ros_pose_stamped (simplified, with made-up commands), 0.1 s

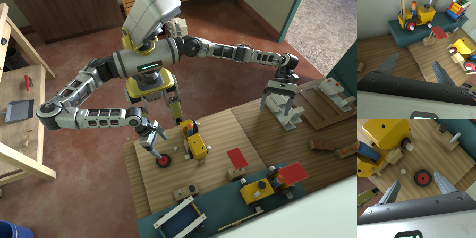R 436 -66 129, 33 33 -89, 83 -55 11, 88. L 493 436 218, 62 -48 -61, -61 -79 0, 90. Base. Camera 809 -86 918, -52 15 -84, 34 94 -5
right_pose: {position: {x: 0.4364, y: -0.0657, z: 0.1286}, orientation: {x: -0.849, y: -0.472, z: -0.230, w: 0.064}}
right_gripper: {position: 0.0884}
left_pose: {position: {x: 0.4932, y: 0.4362, z: 0.2177}, orientation: {x: 0.850, y: -0.292, z: 0.415, w: 0.142}}
left_gripper: {position: 0.0898}
base: {forward: 0.0000, left: 0.0000, turn_left: 0.000}

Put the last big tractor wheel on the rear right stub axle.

right_pose: {position: {x: 0.4449, y: -0.0837, z: 0.0972}, orientation: {x: -0.878, y: -0.387, z: -0.264, w: 0.096}}
left_pose: {position: {x: 0.4934, y: 0.4362, z: 0.2175}, orientation: {x: 0.850, y: -0.292, z: 0.415, w: 0.141}}
